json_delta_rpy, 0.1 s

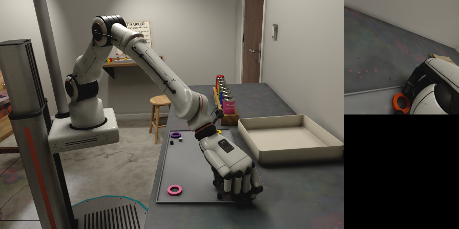R 466 -653 1, 2 -3 -100, 46 -89 4, 19, tips 24 37 154, 24 96 156, 9 61 100, -14 57 90, -30 56 81. Base. Camera 142 -1244 517, 23 90 -36, 96 -27 -6

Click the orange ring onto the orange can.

{"arm": {"position": {"x": 0.2, "y": 0.4, "z": 2.7}, "grip": 0.03, "middle": {"middle_x": 0.0, "middle_y": -0.3, "middle_z": -1.0}, "ring": {"ring_x": 0.0, "ring_y": -0.1, "ring_z": -1.2}}}
